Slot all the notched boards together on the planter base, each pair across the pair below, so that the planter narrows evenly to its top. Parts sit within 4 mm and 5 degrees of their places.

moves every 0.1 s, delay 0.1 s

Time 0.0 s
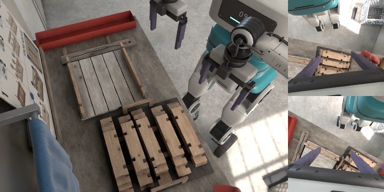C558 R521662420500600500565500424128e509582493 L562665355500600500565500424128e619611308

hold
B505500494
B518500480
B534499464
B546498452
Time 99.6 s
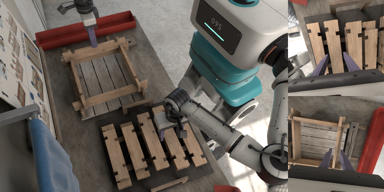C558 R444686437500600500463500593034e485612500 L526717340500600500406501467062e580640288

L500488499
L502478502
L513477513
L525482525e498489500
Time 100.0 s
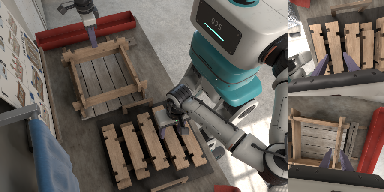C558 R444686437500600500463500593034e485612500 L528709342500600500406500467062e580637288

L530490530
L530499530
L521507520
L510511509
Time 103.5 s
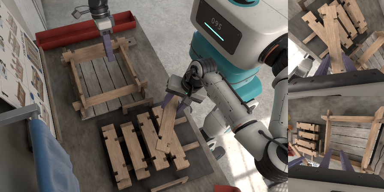C558 R467681408513593466467536587034e485613501 L524696360472596508408471525049e578632289

R526493468488501496500e500501501 L477487512506526512500
R526493468488500495500 L478487512507526511500
R526493468488500495500 L478486512508525511500
R526493468488501496500 L479486513508525510500
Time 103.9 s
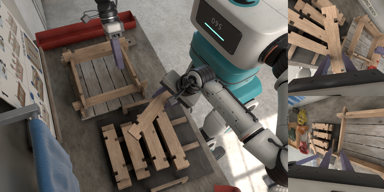C558 R478678394518585451471552580034e484614500 L514690365463588529430453554049e584634286

R523493471489501496500 L480486513509526510500
R520494475490500496500 L481487513510525509500
R517495479492500497500 L483487511510523507500
R514496484493500498500 L486489510509520505500
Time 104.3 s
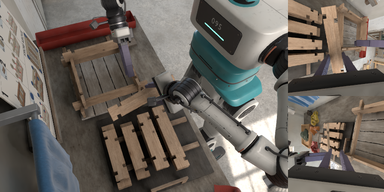C558 R488675382522576438475566571034e483616498 L506685371468577555460437566049e585639286

R510497488495500499500 L490492507506514504500e489506505
R506498492497501499500e499499497 L494495505504509503500
R503499496498500499500e500497499
R501499499e500500500
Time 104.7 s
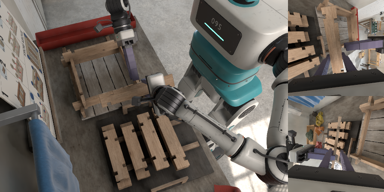C558 R492674377523571433477570567034e482617497 L502681374476571567476429567049e581642288

R500500501e500501500
L500500500500501500500
hold
hold
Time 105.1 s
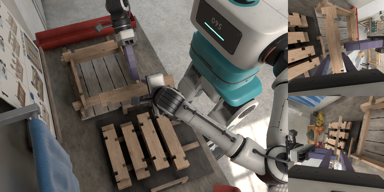C558 R492674377523571433477571567034e482617497 L502681374477571567477429567049e581642288

R503509492
R505517484500501500500
R506519481
R505516484500501500466
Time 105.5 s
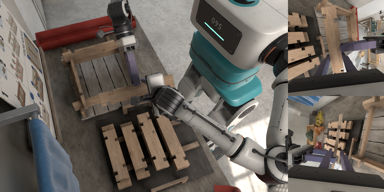C558 R493679373523571433477571567034e480617493 L502681374477571567477429567049e580642288

R503510492
hold
hold
hold
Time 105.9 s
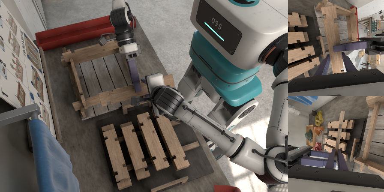C558 R494682370523571433478571567011e478617488 L502682374477571567477429567049e580642288

hold
L500499499500499500523
hold
hold
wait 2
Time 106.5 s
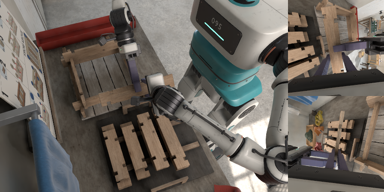C558 R495682370523570433477571567011e478617488 L502682374477571567477429567049e580642288

L501500500500500500500
L501499499
L502495495
L503490490500499500490
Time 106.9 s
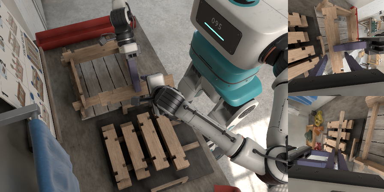C558 R494682370523571433477571567011e478617488 L502681373477571567477429567072e581642288

R497499501502500501500 L506488484498496499500
R494499503505500502500 L508490481495491498500
R491498505508499503500 L507501482492484497500
R489499506510499504500 L507512485491478495500
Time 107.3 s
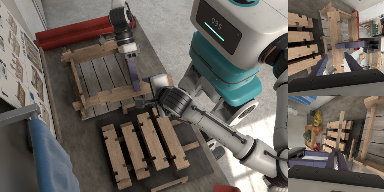C558 R493682370522573436476568569011e478616487 L504677367473573562471432567063e586639286

R486499507512499504500 L507517487490475493500
R485498509514500505500 L507517488490475492500
R483497510516500506500 L508516488491475491500e491485502
R482497511517499506500 L510516487492475490500
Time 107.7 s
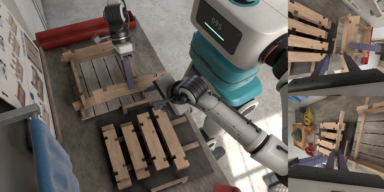C558 R487681374518585450472553580011e478610481 L508683361462584539442446561062e588633285

R481497512517499506500 L510516487493474489500
R479498513516499506500 L511517488494474488500
R476498514516499506500 L511516489495475488500
R473499514516499506500e505487474 L512516489496475488500
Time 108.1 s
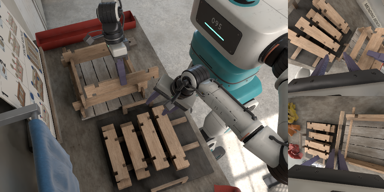C558 R479680379510596473467529590011e479603471 L512690356466593516416463538062e582629287

R472501514515499506500 L512516489497475488500
R474503513513499506500 L513516490498475487500
R481508510509499504500 L513515491499475487500e487498507
R489513506505500503500 L513515492501475487500
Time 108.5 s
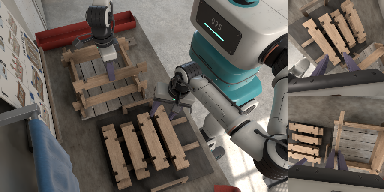C558 R466681385502600497464504593011e480600460 L518698351483599500401483500062e574629291

R495514503503500502500 L511513493502478489500
R498512501 L510512495502482491500
R500511500 L507514497501489494500
R500508500e497501499 L503515499500494497500
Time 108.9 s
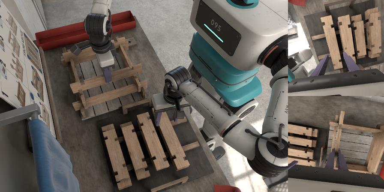C558 R464686387500600501464499593011e480601458 L522703348497600500404497472062e573631291

R500504500e498498499 L501509500
hold
L500501500
hold
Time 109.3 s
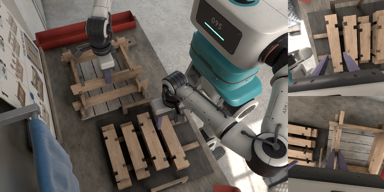C558 R464688387500600500464500593011e479601458 L523707348500600499406500466062e572632292

hold
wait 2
R500503500 L500503500
R500506500500500499500 L500507500501501500500
R500509500 L500511500
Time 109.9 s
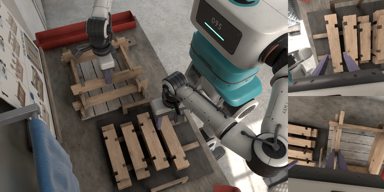C558 R464689387500600500464500593011e479602458 L523708348500600500406500467062e572632292

R499510499 L499513500
R500512500 L500513500
R500512500 L500512500
R500511500 L500510500
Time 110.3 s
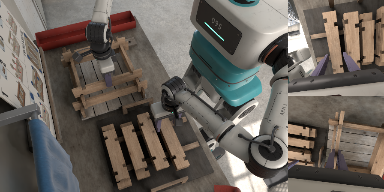C558 R464694387501600500464500593011e478604457 L523714348500600500405500467062e572635292

R500510500 L500507501
R500506500 L500504500
hold
L500500500
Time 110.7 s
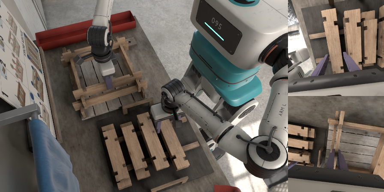C558 R464697387500600500464500593011e478606456 L523716348500600500405500467062e572637292

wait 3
R501502500500500500523 L500500500500500500460
L500500500500500500460
L500500500500500500460
L500500500500500500460
L500500500500500500490
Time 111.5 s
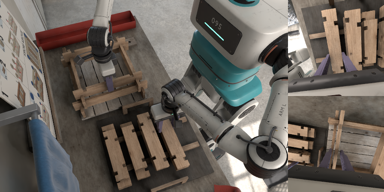C558 R464698387500600500464500593034e478606456 L523716348500600500405500467049e572637292

L500500500500500500490
R499496500 L500494500500500500490
R499491500 L500483500
R500485500 L498473501499504502500
R500479500 L495467504499510505500
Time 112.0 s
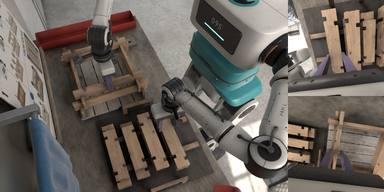C558 R464696387500600500464500593034e478605457 L523713348500600500405500467049e572636292

R502475500498500499500 L490469507498517508500
R505473499496500498500 L487478510498523511500
R511478497492500497500 L485485513499526513500
R517486494488501495500 L485487513500526514500
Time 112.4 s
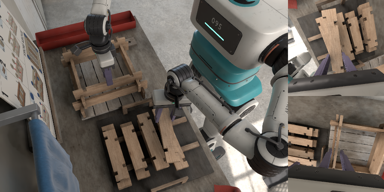C558 R465685386501600497464503593034e479601460 L519701351488599499401488491049e572630291

R521492493485501494500 L485487514502526514500
R522494493483501493500 L485487515503527513500
R522493492483501493500e501509533 L486487516505527512500
R522493492483501493500 L487486517506527512500
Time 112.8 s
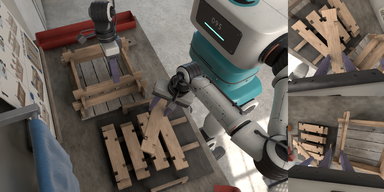C558 R473681384509597476466526590034e479603473 L512695357470595510410468530049e577630289

R522492492483501494500 L488486516507526512500
R521492493484501494500 L488486516508526512500e516507494
R520492494485500494500 L489486517509527511500e510507497
R518493494486500494500 L490486517510527509500
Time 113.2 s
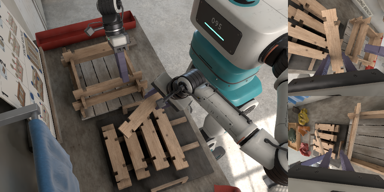C558 R484677380517585450471553580034e480610489 L506688365463585537439447559049e584634286

R515494495487501495500 L491486516511525508500
R512494496490501496500 L492486515510523507500
R510496498493500497500 L494490512508519505500
R507497498495500498500 L496493508506513503500
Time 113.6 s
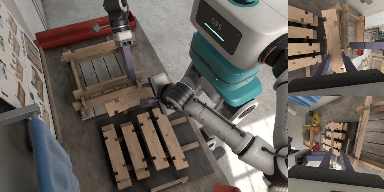C558 R490674378522575437476567571034e482614495 L503683371471575559466434567049e583639287

R504499499497500499500 L498496505504507502500
hold
hold
R500500500
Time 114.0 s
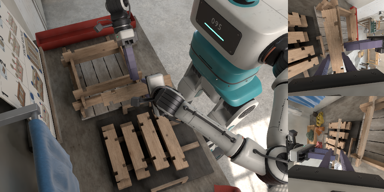C558 R492674378523571433477571567034e482616497 L502681374477570567477429566049e581642288

hold
R502505495
R505513487
R506518483
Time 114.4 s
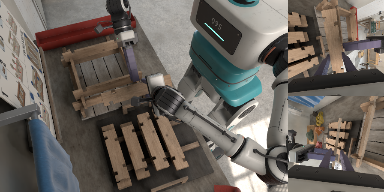C558 R492675376523571433477570567034e482616496 L502681374477570567477429566049e581642288

R506518483500499500500 L500500499500501500500
R504513488500499500466
R502506495
hold
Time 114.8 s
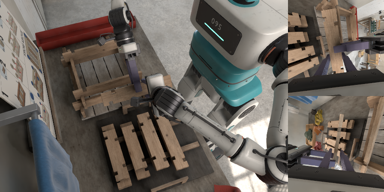C558 R494682370524571434476570567032e478617488 L502681374477570567477429567049e581642288

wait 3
L500499500500500500523
hold
hold
R500500500
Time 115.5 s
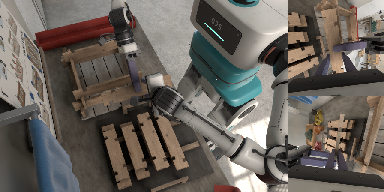C558 R495682370524571434477571567011e478617488 L502681374477570567477429567049e580642288

hold
hold
L501498497
L503492492
